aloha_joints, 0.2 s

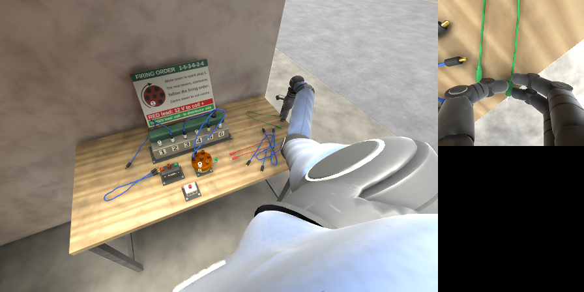R joints 29 35 52 48 -36 -92 36, 616 -988 29, 4 3 -100, 50 -87 -1, 4, tips 0 -16 159, 15 10 160, -15 11 160. Torso joints 938. Base. Head -38 50. Camera 116 -59 899, 50 -40 -77, -62 -78 0
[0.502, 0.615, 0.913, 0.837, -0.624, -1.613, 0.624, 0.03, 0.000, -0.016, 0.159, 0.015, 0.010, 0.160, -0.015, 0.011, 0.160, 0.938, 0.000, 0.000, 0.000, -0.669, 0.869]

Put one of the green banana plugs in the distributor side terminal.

[0.478, 0.592, 0.866, 0.912, -0.615, -1.626, 0.653, 0.00, 0.000, -0.013, 0.157, 0.015, 0.008, 0.159, -0.015, 0.008, 0.159, 0.938, 0.000, 0.000, 0.000, -0.669, 0.869]
